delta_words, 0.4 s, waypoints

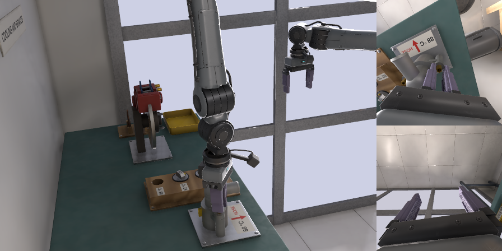R 391 534 1549, 0 100 0, -93 0 -38, 94. L 37 612 899, 0 100 0, -37 0 -93, 18. Base. Camera 715, -3 40 92, 100 7 0

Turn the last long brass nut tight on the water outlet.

R right 0 L down 6 ccw 16 close 11 B500500500
